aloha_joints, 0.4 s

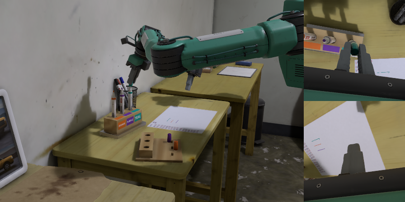R joints 75 35 -88 83 -84 63 -137, 658 -114 103, 0 43 -90, 0 -90 -43, 0. L joints 75 46 -75 95 61 -80 -127, 707 269 200, 40 2 -91, 8 -100 1, 14. Torso joints 714. Camera -248 1451 550, 56 -78 -28, -81 -59 2
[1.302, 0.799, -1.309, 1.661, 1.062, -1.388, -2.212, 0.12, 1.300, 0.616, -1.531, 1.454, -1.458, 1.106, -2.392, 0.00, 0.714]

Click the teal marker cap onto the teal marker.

[1.286, 0.801, -1.315, 1.666, 1.049, -1.374, -2.203, 0.00, 1.300, 0.616, -1.531, 1.454, -1.457, 1.106, -2.392, 0.00, 0.714]
